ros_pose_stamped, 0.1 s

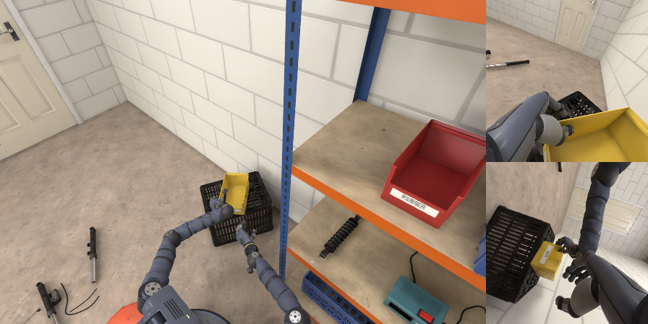R 604 210 454, 86 37 -36, -37 93 6, 36, tips 15 21 124, 21 72 126, 4 72 125, -13 73 121, -28 74 110. L 664 521 388, 67 41 -61, 56 -82 7, 0, tips 14 -39 124, 21 -51 124, 4 -52 126, -13 -52 122, -28 -51 109. Camera 109 -393 1707, 46 55 -70, 71 -70 -8
right_pose: {position: {x: 0.6036, y: 0.2102, z: 0.4540}, orientation: {x: -0.139, y: 0.814, z: 0.132, w: 0.549}}
right_gripper: {position: 0.0355}
right_thumb: {thumb_x: 0.0152, thumb_y: 0.0214, thumb_z: 0.1244}
right_index: {index_x: 0.0210, index_y: 0.0716, index_z: 0.1255}
right_middle: {middle_x: 0.0042, middle_y: 0.0721, middle_z: 0.1252}
right_ring: {ring_x: -0.0129, ring_y: 0.0727, ring_z: 0.1212}
right_little: {little_x: -0.0276, little_y: 0.0742, little_z: 0.1095}
left_pose: {position: {x: 0.6642, y: 0.5205, z: 0.3880}, orientation: {x: -0.853, y: -0.281, z: -0.428, w: 0.099}}
left_gripper: {position: 0.0000}
left_thumb: {thumb_x: 0.0140, thumb_y: -0.0393, thumb_z: 0.1240}
left_index: {index_x: 0.0206, index_y: -0.0511, index_z: 0.1244}
left_middle: {middle_x: 0.0040, middle_y: -0.0522, middle_z: 0.1257}
left_ring: {ring_x: -0.0130, ring_y: -0.0517, ring_z: 0.1222}
left_little: {little_x: -0.0280, little_y: -0.0506, little_z: 0.1091}

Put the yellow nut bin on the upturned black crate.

right_pose: {position: {x: 0.6037, y: 0.2105, z: 0.4538}, orientation: {x: -0.139, y: 0.814, z: 0.132, w: 0.549}}
right_gripper: {position: 0.0354}
right_thumb: {thumb_x: 0.0152, thumb_y: 0.0215, thumb_z: 0.1244}
right_index: {index_x: 0.0210, index_y: 0.0717, index_z: 0.1255}
right_middle: {middle_x: 0.0039, middle_y: 0.0717, middle_z: 0.1257}
right_ring: {ring_x: -0.0130, ring_y: 0.0728, ring_z: 0.1211}
right_little: {little_x: -0.0277, little_y: 0.0745, little_z: 0.1097}
left_pose: {position: {x: 0.6643, y: 0.5211, z: 0.3869}, orientation: {x: -0.851, y: -0.284, z: -0.429, w: 0.099}}
left_thumb: {thumb_x: 0.0145, thumb_y: -0.0401, thumb_z: 0.1236}
left_index: {index_x: 0.0204, index_y: -0.0506, index_z: 0.1239}
left_ring: {ring_x: -0.0129, ring_y: -0.0517, ring_z: 0.1222}
left_little: {little_x: -0.0278, little_y: -0.0507, little_z: 0.1092}
